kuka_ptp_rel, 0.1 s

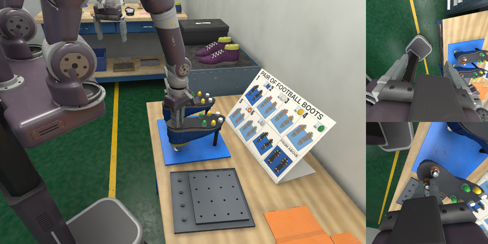R joints 14 10 66 86 0 17 -108, 358 -263 183, 0 0 -100, 100 8 0, 16. L joints -9 18 -10 130 0 41 44, 370 138 391, 0 0 -100, 57 -82 0, 94. Torso joints 890. Base. Camera -140 -749 724, 58 53 -62, 69 -72 3

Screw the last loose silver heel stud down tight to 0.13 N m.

R: PTP_REL {A1 0.05, A2 0.15, A3 -0.20, A4 0.13, A5 -0.09, A6 -0.07, A7 11.53}
R: GRIP(0.0)
L: PTP_REL {A1 0.00, A2 0.06, A3 0.00, A4 -0.07, A5 0.00, A6 0.03, A7 0.00}
